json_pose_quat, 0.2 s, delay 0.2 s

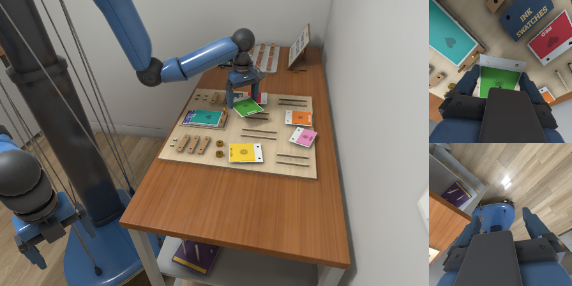R 474 -166 90, 0 0 -100, 0 -100 0, 94. L 317 528 78, 0 0 -100, 30 95 1, 89. Base. Camera 940 -117 626, -60 48 -64, 66 75 -5
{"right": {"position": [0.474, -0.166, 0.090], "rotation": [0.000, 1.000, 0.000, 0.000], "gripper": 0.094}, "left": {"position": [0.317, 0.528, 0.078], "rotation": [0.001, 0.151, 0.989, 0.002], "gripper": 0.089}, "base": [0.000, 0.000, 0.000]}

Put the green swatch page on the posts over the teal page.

{"left": {"position": [0.299, 0.495, 0.078], "rotation": [-0.001, 0.524, 0.852, 0.001], "gripper": 0.084}}
